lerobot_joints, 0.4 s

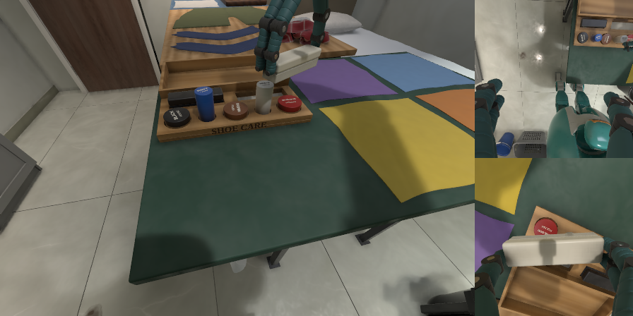R joints 91 54 -84 89 95 -78 -64, 505 -183 930, 1 0 -100, -46 89 0, 117, tips 0 -68 146, 12 66 147, -12 66 147. L joints 114 63 -60 92 -63 116 -26, 400 182 1254, 0 0 -100, 0 -100 0, 126, tips 0 75 145, 12 -74 147, -12 -74 147. Torso joints 487. Base. Head -12 48. Camera 185 -16 1042, 65 -14 -74, -21 -98 0
{"right_j1.pos": 90.6, "right_j2.pos": 54.3, "right_j3.pos": -84.0, "right_j4.pos": 89.3, "right_j5.pos": 95.0, "right_j6.pos": -78.5, "right_j7.pos": -64.4, "right_grip.pos": 93, "right_thumb_x.pos": 0.0, "right_thumb_y.pos": -68.5, "right_thumb_z.pos": 146.2, "right_index_x.pos": 11.5, "right_index_y.pos": 66.0, "right_index_z.pos": 146.7, "right_middle_x.pos": -11.5, "right_middle_y.pos": 66.2, "right_middle_z.pos": 147.1, "left_j1.pos": 113.6, "left_j2.pos": 62.9, "left_j3.pos": -60.0, "left_j4.pos": 92.1, "left_j5.pos": -62.6, "left_j6.pos": 115.7, "left_j7.pos": -26.4, "left_grip.pos": 100, "left_thumb_x.pos": 0.0, "left_thumb_y.pos": 75.1, "left_thumb_z.pos": 145.4, "left_index_x.pos": 11.5, "left_index_y.pos": -74.1, "left_index_z.pos": 146.5, "left_middle_x.pos": -11.5, "left_middle_y.pos": -74.1, "left_middle_z.pos": 146.5, "t1.pos": 486.6, "forward.pos": 0.0, "left.pos": 0.0, "turn_left.pos": 0.0, "pan.pos": -12.0, "tilt.pos": 48.1}

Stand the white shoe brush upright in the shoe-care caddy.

{"right_j1.pos": 91.4, "right_j2.pos": 47.3, "right_j3.pos": -83.5, "right_j4.pos": 76.2, "right_j5.pos": 96.1, "right_j6.pos": -80.1, "right_j7.pos": -55.5, "right_grip.pos": 81, "right_thumb_x.pos": 0.0, "right_thumb_y.pos": -54.6, "right_thumb_z.pos": 149.2, "right_index_x.pos": 11.5, "right_index_y.pos": 54.3, "right_index_z.pos": 148.8, "right_middle_x.pos": -11.5, "right_middle_y.pos": 54.8, "right_middle_z.pos": 149.3, "left_j1.pos": 113.5, "left_j2.pos": 63.0, "left_j3.pos": -60.0, "left_j4.pos": 92.1, "left_j5.pos": -62.6, "left_j6.pos": 115.6, "left_j7.pos": -26.4, "left_grip.pos": 100, "left_thumb_x.pos": 0.0, "left_thumb_y.pos": 75.1, "left_thumb_z.pos": 145.4, "left_index_x.pos": 11.5, "left_index_y.pos": -74.1, "left_index_z.pos": 146.5, "left_middle_x.pos": -11.5, "left_middle_y.pos": -74.1, "left_middle_z.pos": 146.5, "t1.pos": 486.7, "forward.pos": 0.0, "left.pos": 0.0, "turn_left.pos": 0.0, "pan.pos": -12.0, "tilt.pos": 48.0}
